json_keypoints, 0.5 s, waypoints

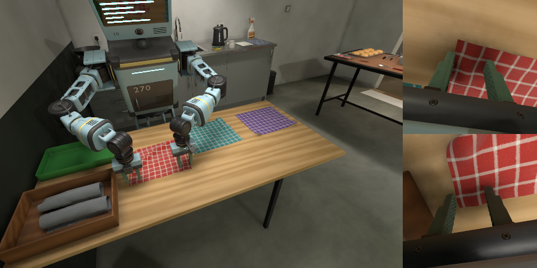R 572 -188 24, -5 0 -100, 0 100 0, 42. L 570 57 23, 5 0 -100, 1 -100 0, 42. Base. Camera 1232 -75 681, -77 26 -59, 34 94 -4
{"right": {"points": [577.2, -188.1, 143.5, 571.6, -219.5, 23.7, 571.8, -157.5, 23.5]}, "left": {"points": [564.5, 57.0, 143.2, 570.2, 25.6, 23.4, 569.8, 88.1, 23.3]}, "base": [0.0, 0.0, 0.000]}

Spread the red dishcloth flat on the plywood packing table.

{"right": {"points": [515.7, -188.9, 265.5, 495.0, -212.9, 145.7, 527.7, -160.3, 145.5]}, "left": {"points": [504.7, 59.7, 262.2, 493.4, 29.3, 142.5, 525.9, 82.7, 142.1]}}
